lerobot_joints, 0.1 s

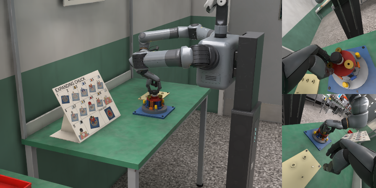R joints 82 58 -83 66 137 -82 -93, 610 -240 172, 0 0 -100, -35 94 0, 28, tips 17 25 123, 26 69 125, 6 70 124, -13 40 66. L joints 78 28 -76 83 120 -77 -84, 466 -72 111, 0 0 -100, 84 54 0, 15, tips 16 -30 123, 25 -64 124, 6 -60 124, -14 -43 56. Torso joints 690. Base. Camera -498 1934 813, 44 -84 -31, -89 -46 0
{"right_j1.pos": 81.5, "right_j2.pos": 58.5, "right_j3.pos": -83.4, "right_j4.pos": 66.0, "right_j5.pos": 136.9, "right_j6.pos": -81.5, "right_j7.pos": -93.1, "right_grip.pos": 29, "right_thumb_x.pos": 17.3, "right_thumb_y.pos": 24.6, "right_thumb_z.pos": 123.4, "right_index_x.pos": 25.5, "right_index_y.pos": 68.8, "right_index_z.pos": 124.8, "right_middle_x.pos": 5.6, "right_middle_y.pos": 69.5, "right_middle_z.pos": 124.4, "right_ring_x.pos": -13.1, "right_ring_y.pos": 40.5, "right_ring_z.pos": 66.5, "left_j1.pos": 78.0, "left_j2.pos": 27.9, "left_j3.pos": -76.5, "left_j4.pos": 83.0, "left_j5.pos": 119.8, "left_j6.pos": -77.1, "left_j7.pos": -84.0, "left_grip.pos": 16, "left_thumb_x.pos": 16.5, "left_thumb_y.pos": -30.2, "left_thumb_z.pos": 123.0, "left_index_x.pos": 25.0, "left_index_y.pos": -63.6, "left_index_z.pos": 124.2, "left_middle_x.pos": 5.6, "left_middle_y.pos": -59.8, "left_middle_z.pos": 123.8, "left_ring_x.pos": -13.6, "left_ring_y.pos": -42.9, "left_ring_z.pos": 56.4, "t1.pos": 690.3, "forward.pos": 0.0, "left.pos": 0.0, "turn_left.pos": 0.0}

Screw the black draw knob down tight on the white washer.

{"right_j1.pos": 81.5, "right_j2.pos": 58.7, "right_j3.pos": -83.5, "right_j4.pos": 66.3, "right_j5.pos": 136.9, "right_j6.pos": -81.4, "right_j7.pos": -93.1, "right_grip.pos": 29, "right_thumb_x.pos": 17.6, "right_thumb_y.pos": 24.8, "right_thumb_z.pos": 123.2, "right_index_x.pos": 26.0, "right_index_y.pos": 69.4, "right_index_z.pos": 124.8, "right_middle_x.pos": 5.6, "right_middle_y.pos": 70.0, "right_middle_z.pos": 124.9, "right_ring_x.pos": -13.3, "right_ring_y.pos": 40.5, "right_ring_z.pos": 66.6, "left_j1.pos": 78.5, "left_j2.pos": 25.0, "left_j3.pos": -76.0, "left_j4.pos": 79.9, "left_j5.pos": 119.8, "left_j6.pos": -82.4, "left_j7.pos": -90.2, "left_grip.pos": 0, "left_thumb_x.pos": 16.3, "left_thumb_y.pos": -55.6, "left_thumb_z.pos": 113.1, "left_index_x.pos": 24.0, "left_index_y.pos": -49.2, "left_index_z.pos": 119.2, "left_middle_x.pos": 5.6, "left_middle_y.pos": -48.8, "left_middle_z.pos": 118.8, "left_ring_x.pos": -13.4, "left_ring_y.pos": -42.5, "left_ring_z.pos": 56.7, "t1.pos": 690.3, "forward.pos": 0.0, "left.pos": 0.0, "turn_left.pos": 0.0}
